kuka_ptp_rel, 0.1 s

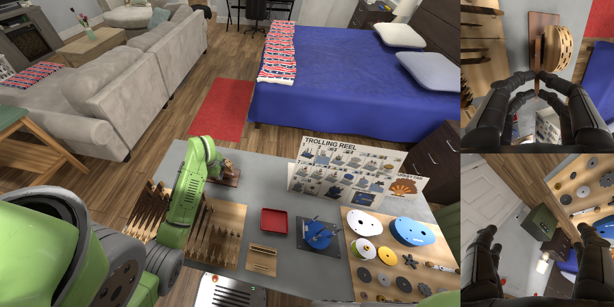R joints 80 -2 49 80 147 105 14, 180 -760 276, 11 -63 -77, 63 64 -44, 126, tips 18 -74 147, 18 74 147, -18 74 147, -18 -74 147. L joints -6 -36 74 79 141 120 -36, 486 147 197, 34 -6 -94, 94 -1 34, 1, tips 18 8 145, 18 -9 146, -18 -9 146, -18 8 146. Torso joints 841. Base. Head 12 52. Camera 105 14 825, 60 13 -79, 21 -98 0

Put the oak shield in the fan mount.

L: PTP_REL {A1 1.40, A2 1.07, A3 -0.86, A4 -0.38, A5 1.33, A6 -1.39, A7 -0.52}
L: GRIP(0.0)
